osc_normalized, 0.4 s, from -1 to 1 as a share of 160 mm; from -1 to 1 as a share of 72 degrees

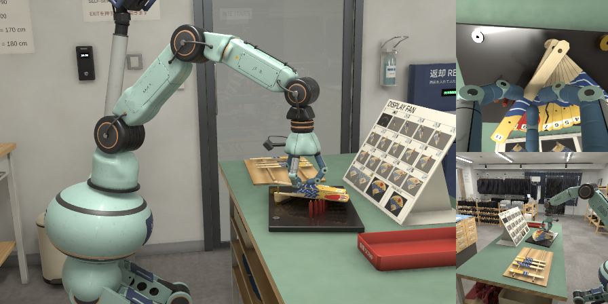R 460 -314 77, 0 0 -100, 63 77 0, 22, tips 0 -21 132, 15 9 132, -15 10 132. Base. Camera 110 -1499 452, 12 97 -22, 99 -13 -3

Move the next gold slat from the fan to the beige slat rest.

[0.030, 0.316, 0.096, 0.013, -0.007, 0.065, 0.75, 0.000, 0.000, 0.000, 0.000, 0.000, 0.000, 0.000, 0.000, 0.000, 0.000, 0.000, 0.000]
